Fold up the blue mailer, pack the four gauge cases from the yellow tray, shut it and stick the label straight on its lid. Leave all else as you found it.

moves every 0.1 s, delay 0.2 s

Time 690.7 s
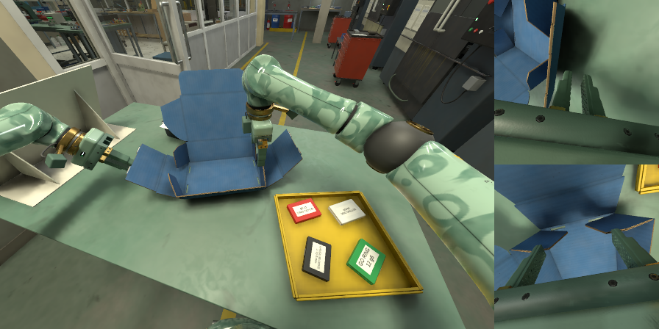C546 R505589348500600500514500401097e561550306 L413595336566574508426567490015e364547261 E500546

L512489499500500501512
L524479498500500502524
L526480499500500502500
L522487502500500502512
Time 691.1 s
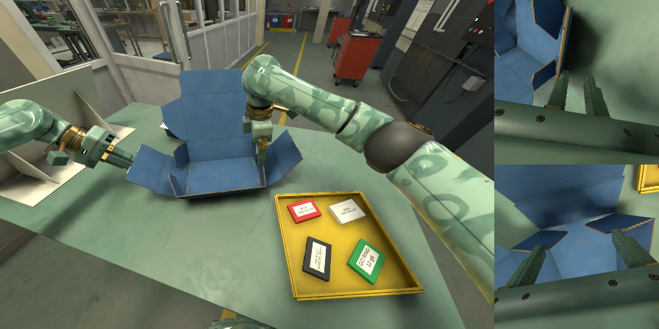C546 R505589348500600500514500401097e562550306 L418590336565575508425566490039e364546262 E500546

L520491503500500502500
L520494503500500502512
L521497503499500502500
L522499503499500502512
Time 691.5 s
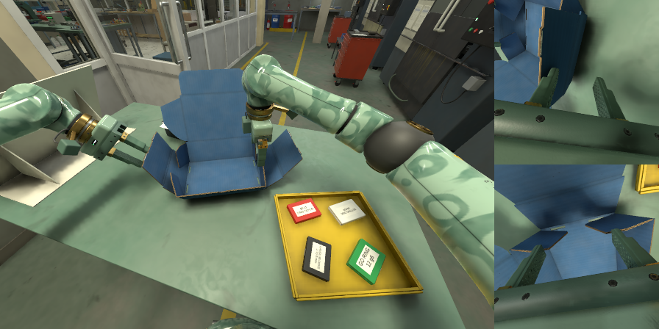C546 R505589348500600500514500401097e561550306 L427586337562578509423563490063e366545265 E500546

L521502503500501502500e507496512
L519504502500501502500
L512503501
hold
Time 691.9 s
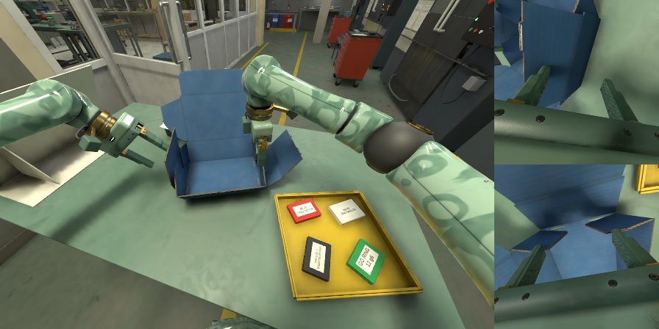C546 R505590348500600500514500401097e561550306 L436587338560580508421560490075e369544271 E500546

L501500500
hold
R500504500499500500494
R499505499
R498506499499500500482
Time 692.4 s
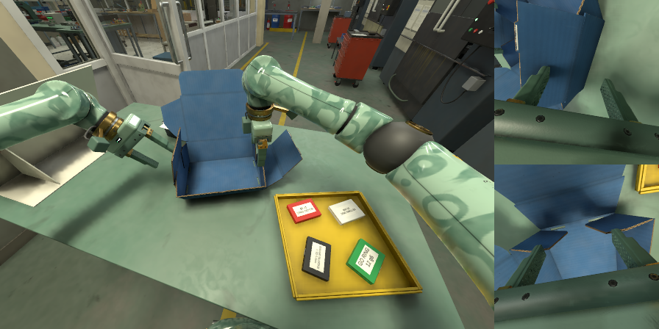C546 R505590348500600500514500401097e561550306 L437587338560580508421560490075e369544271 E500546

R498508499
R498507499499500500484
R498509499
R497508500500500500486
